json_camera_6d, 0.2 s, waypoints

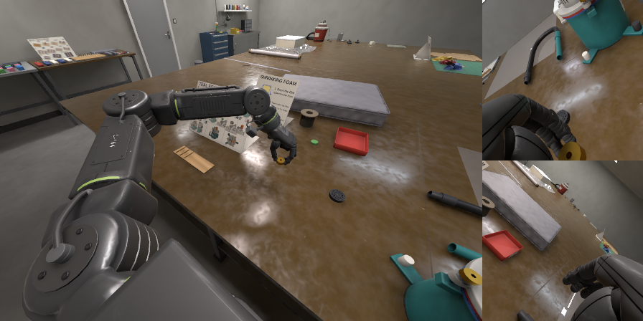R 572 32 178, 11 54 83, 40 -79 46, 81, tips 13 -10 103, 18 89 104, 3 90 105, -11 90 102, -24 88 86. L 126 -4 510, 0 73 69, -97 -16 17, 16, tips 12 -24 104, 21 -54 106, 5 -52 105, -8 -36 47, -18 -36 43. Base. Head 37 43. Camera 569, 0 -73 -68
{"right": {"position": [0.572, 0.032, 0.178], "rotation": [-0.909, -0.284, 0.305, 0.402, -0.789, 0.464], "gripper": 0.081, "thumb": [0.013, -0.010, 0.103], "index": [0.018, 0.089, 0.104], "middle": [0.003, 0.090, 0.105], "ring": [-0.011, 0.090, 0.102], "little": [-0.024, 0.088, 0.086]}, "left": {"position": [0.126, -0.004, 0.510], "rotation": [-0.234, 0.666, -0.709, -0.972, -0.162, 0.168], "gripper": 0.016, "thumb": [0.012, -0.024, 0.104], "index": [0.021, -0.054, 0.106], "middle": [0.005, -0.052, 0.105], "ring": [-0.008, -0.036, 0.047], "little": [-0.018, -0.036, 0.043]}, "base": [0.000, 0.000, 0.000], "head": [0.638, 0.750]}

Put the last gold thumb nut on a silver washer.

{"right": {"position": [0.572, 0.033, 0.178], "rotation": [-0.909, -0.284, 0.304, 0.402, -0.789, 0.465], "gripper": 0.081, "thumb": [0.013, -0.010, 0.103], "index": [0.018, 0.089, 0.104], "middle": [0.003, 0.089, 0.105], "ring": [-0.011, 0.090, 0.102], "little": [-0.024, 0.088, 0.086]}, "left": {"position": [0.178, 0.010, 0.457], "rotation": [-0.367, 0.638, -0.677, -0.930, -0.247, 0.271], "gripper": 0.001, "thumb": [0.017, -0.050, 0.094], "index": [0.018, -0.037, 0.100], "middle": [0.005, -0.044, 0.102], "ring": [-0.008, -0.035, 0.047], "little": [-0.018, -0.036, 0.043]}, "base": [0.000, 0.000, 0.000], "head": [0.636, 0.750]}
